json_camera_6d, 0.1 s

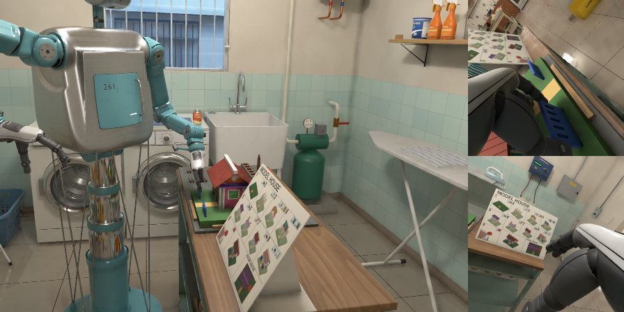R -478 22 1030, 30 84 46, 95 -21 -25, 96, tips 15 -12 123, 21 106 124, 4 106 125. L -141 119 1629, 10 95 29, -20 -27 94, 45, tips 15 -6 125, 15 -85 126, 6 -45 63. Base. Camera 1450, 4 -96 -27
{"right": {"position": [-0.478, 0.022, 1.030], "rotation": [0.112, -0.508, 0.854, 0.947, -0.206, -0.246], "gripper": 0.096, "thumb": [0.015, -0.012, 0.123], "index": [0.021, 0.106, 0.124], "middle": [0.004, 0.106, 0.125]}, "left": {"position": [-0.141, 0.119, 1.629], "rotation": [-0.974, 0.153, -0.169, -0.205, -0.265, 0.942], "gripper": 0.045, "thumb": [0.015, -0.006, 0.125], "index": [0.015, -0.085, 0.126], "middle": [0.006, -0.045, 0.063]}, "base": [0.000, 0.000, 0.000]}

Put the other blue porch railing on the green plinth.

{"right": {"position": [-0.479, 0.022, 1.030], "rotation": [0.112, -0.508, 0.854, 0.947, -0.206, -0.246], "gripper": 0.096, "thumb": [0.015, -0.012, 0.123], "index": [0.021, 0.106, 0.124], "middle": [0.004, 0.106, 0.125]}, "left": {"position": [-0.141, 0.123, 1.630], "rotation": [-0.974, 0.152, -0.169, -0.205, -0.266, 0.942], "gripper": 0.030, "thumb": [0.015, -0.018, 0.125], "index": [0.016, -0.074, 0.125], "middle": [0.006, -0.045, 0.063]}, "base": [0.000, 0.000, 0.000]}
